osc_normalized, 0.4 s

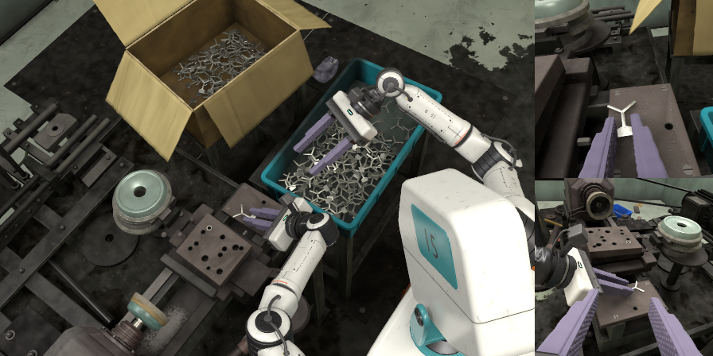R 528 -273 336, 36 77 -53, 90 -43 0, 64. L 607 -127 183, 82 5 -57, 6 -100 0, 19. Camera 53 310 1534, 38 -35 -86, -80 -59 -11

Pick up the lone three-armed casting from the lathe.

[0.013, 0.014, -0.015, 0.005, 0.001, 0.002, 0.00, 0.000, 0.001, 0.251, -0.006, 0.008, -0.050, 1.00]
